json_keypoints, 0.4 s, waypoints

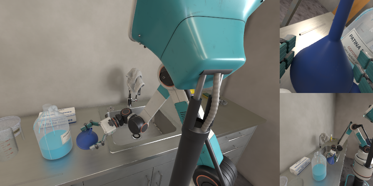R 402 488 104, -31 92 -25, 81 39 43, 109. Camera -226 403 684, 86 -26 -44, -26 -96 7
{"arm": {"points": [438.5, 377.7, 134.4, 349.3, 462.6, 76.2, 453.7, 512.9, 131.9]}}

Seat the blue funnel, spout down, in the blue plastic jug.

{"arm": {"points": [440.3, 373.6, 177.3, 375.2, 472.3, 111.7, 447.0, 505.1, 208.1]}}
